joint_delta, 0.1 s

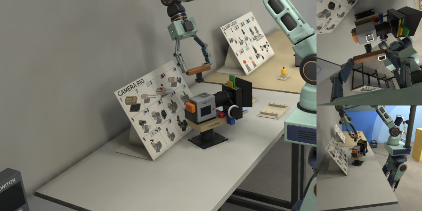R joints 10 33 19 72 6 101 -146, 472 78 323, -45 21 -87, -43 -90 0, 104. Torso joints 418. Base. Camera -389 1573 870, 54 -76 -38, -83 -54 -10

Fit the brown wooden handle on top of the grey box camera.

R499500500499500501501489 B499494500
